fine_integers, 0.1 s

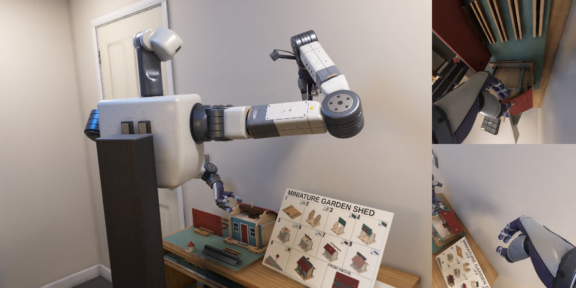R 363 -425 588, 0 1 -100, 100 0 0, 14, tips 15 32 124, 23 61 126, 6 61 125, -10 40 66, -21 39 59. L 539 -86 148, -17 -98 -14, 53 -21 82, 12, tips 14 -33 124, 23 -60 125, 6 -60 125, -10 -41 63, -21 -39 56. Base. Camera -943 -630 668, 91 39 -15, 38 -92 -7
36309,-42473,58812,-22212,-22151,-41,1407,1504,3229,12445,2331,6141,12561,597,6129,12540,-1022,4028,6554,-2128,3917,5937,53938,-8564,14815,17053,3692,-5642,1240,1443,-3283,12419,2337,-6001,12491,579,-6047,12521,-1023,-4143,6265,-2139,-3891,5597,0,0,0

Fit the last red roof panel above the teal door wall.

36331,-42382,58827,-22220,-22156,-43,1438,1515,3213,12448,2333,6212,12565,599,6193,12535,-1027,4028,6526,-2157,3916,5870,54531,-3403,15322,17186,2111,-4778,1289,1460,-3293,12421,2336,-6009,12490,566,-6035,12570,-1023,-4143,6465,-2041,-3875,5764,3,0,-2
